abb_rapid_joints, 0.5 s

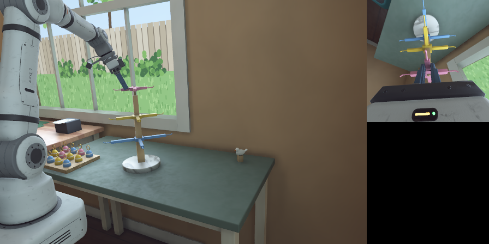R joints -18 13 93 -23 65 71, 592 84 379, 28 -29 -92, 71 70 0, 13. Torso joints 415. Camera -278 -691 487, 84 48 -24, 48 -88 -5
MoveAbsJ [-17.5,12.8,92.8,-23.3,65.0,71.1], vmax, fine, tool0;
g_MoveTo 12.8;
Set_torso [415.2];

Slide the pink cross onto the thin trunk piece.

MoveAbsJ [-17.6,13.1,94.5,-23.7,63.2,72.0], vmax, fine, tool0;
g_MoveTo 8.2;
